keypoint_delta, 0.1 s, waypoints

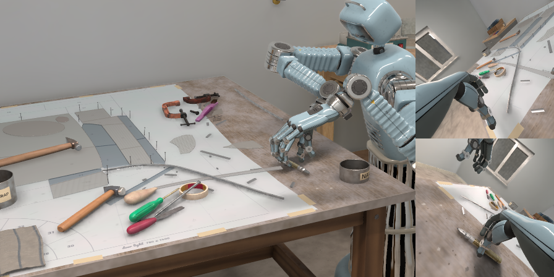R 242 734 1764, 0 100 0, -87 0 -49, 36, tips 16 63 127, 25 116 127, 6 116 127, -11 116 122, -28 119 106. L 215 620 1538, 0 100 1, 99 0 10, 75, tips 16 -43 128, 24 -135 127, 7 -135 128, -11 -136 122, -28 -138 106. Camera 762, -2 34 94, 100 5 0

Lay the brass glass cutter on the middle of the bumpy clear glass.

R501509501494501496503500502t500503500i500496500m500497500r500497500l500498500 L500500502495501498504501498t500501500i500500500m500500500r500500500l500500500
